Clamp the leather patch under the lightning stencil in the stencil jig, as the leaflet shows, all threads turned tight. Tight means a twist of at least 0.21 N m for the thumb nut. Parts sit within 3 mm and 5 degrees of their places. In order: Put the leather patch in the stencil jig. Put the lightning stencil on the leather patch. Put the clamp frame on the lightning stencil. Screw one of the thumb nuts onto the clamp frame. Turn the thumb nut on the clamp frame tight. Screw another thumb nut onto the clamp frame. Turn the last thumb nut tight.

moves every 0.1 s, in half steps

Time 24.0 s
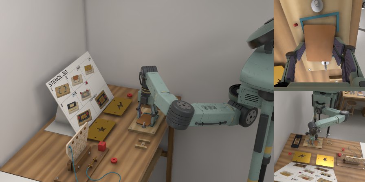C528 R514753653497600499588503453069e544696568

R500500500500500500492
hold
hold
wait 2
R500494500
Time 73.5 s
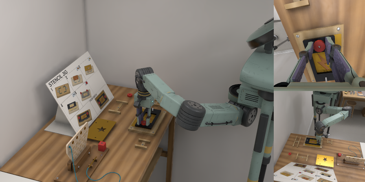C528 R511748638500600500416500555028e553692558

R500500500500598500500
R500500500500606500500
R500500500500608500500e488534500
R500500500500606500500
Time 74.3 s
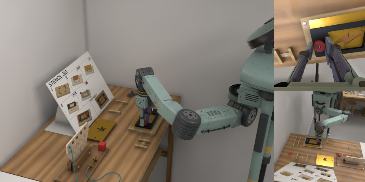C528 R511748638500600500557500582028e550701558

R499500498500606500500e499510498
R499500498500606500500e503492498
R499500498500608500500
R499500498500606500500
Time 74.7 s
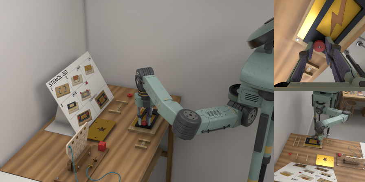C528 R511749638500600500599500516028e550702558

R499500498500606500500e503494498
R499500498500608500500
R499500498500608500500
R499500498500606500500e501494502
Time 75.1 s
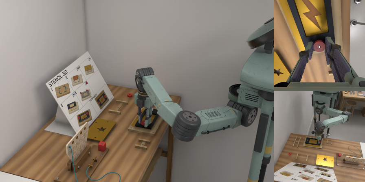C528 R511749638500600500579500439028e549704558

R499500498500606500500e506482499
R497500499498606501500
R497500499500606500500e496514500
R497500499500604500500e502494499
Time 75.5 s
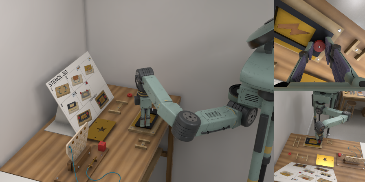C528 R511749638501600500510500400028e549703558

R497500499501606502500
R497500499501608502500e497514499
R497500499501602502500
R497500499501586502500
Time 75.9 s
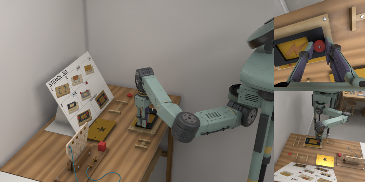C528 R511749638500600500435500424028e549705558

R497500499500564500510
R497500499500510500509
R498500501501456502500
R500500500501422502500
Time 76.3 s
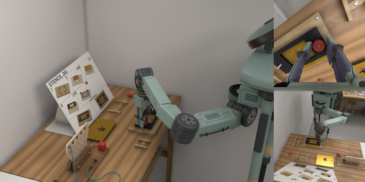C528 R510749638500600500427500431038e549706558

R502500499500402500500
R500500500500394500500
R500500500500392500500
R500500500500394500500
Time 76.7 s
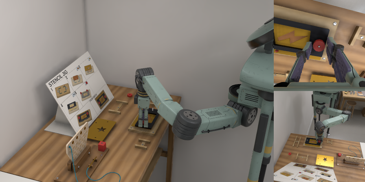C528 R511749638500600500497500400037e550700558

R500500500500392500500e510466501
R500498500500394500500
R500498500500394500500
R500500500502394499500
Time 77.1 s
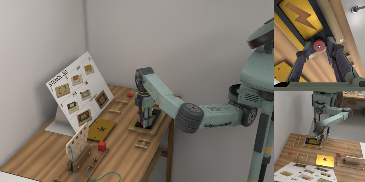C528 R511749638500600499571500430037e552693558

R500500500501394502500
R500500500500392500500e506488499
R500500500500392500500e502498499
R500500500500394500500e500500500
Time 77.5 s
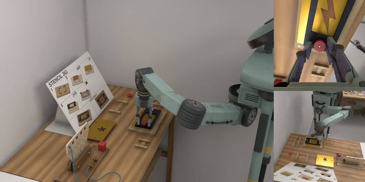C528 R511749638500600500600500504037e554690558

R500498500500392500500e498502501
R500498500500392500500e500500500
R500500500500392500500e497506499
R500500500500394500500
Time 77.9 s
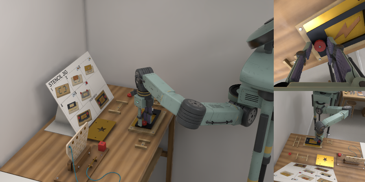C528 R511748638500600500565500576037e553690558

R500500500500394500500e501496502
R500500500500394500500e500502500
R500500500500394500500e500500500
R500500500500392500500e497506499
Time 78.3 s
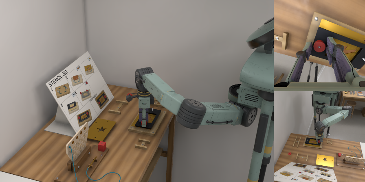C528 R510748638500600500489500599037e554689558

R500500500500394500500
R500500500500392500500e498504501
R502498499500392500500e498504501
R500500500500392500500e501494502
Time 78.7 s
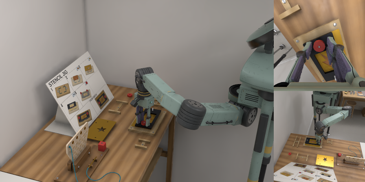C528 R511748638500600500421500561037e554690558

R500500500500394500500e500500500
R501500502500410500500
R500500500500428500463e504490502
R500500500500456500500
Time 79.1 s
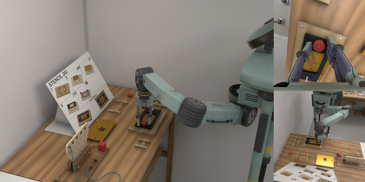C528 R511748638500600500400500497036e554688559

R500500500500478500500
R500500500500492500500
R499500498500498500500
hold
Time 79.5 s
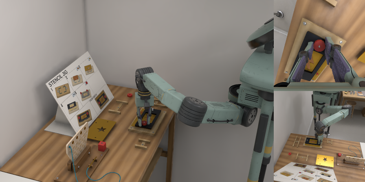C528 R511748638500600500401500487028e554687559

hold
R497500499500546500500
R497500499500590500500
R497500499500606500500
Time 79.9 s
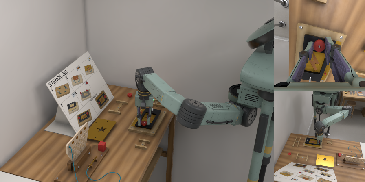C528 R511748638500600500402500520028e553690558

R497500499500608500500
R497500499500612500500e486540497
R499500498500610500500
R499500498500608500500
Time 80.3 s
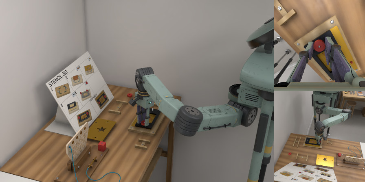C528 R511748638500600500447500585028e551698558

R499500498500610500500
R497500499500610500500
R499500498500608500500e500502500
R499500498500610500500
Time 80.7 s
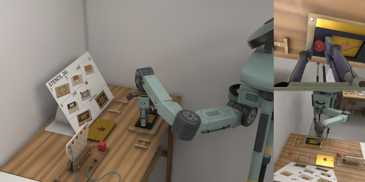C528 R511748638500600500527500596028e550701558

R499500498500608500500e497512499
R499500498500608500500e503490501
R499500498500610500500
R499500498500610500500
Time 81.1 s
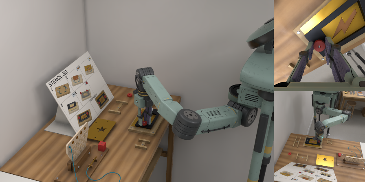C528 R511748638500600500589500546028e550702558

R499500498500610500500e500498500
R499500498500606500500e504484500
R499500498500604500500
R499500498500598500500
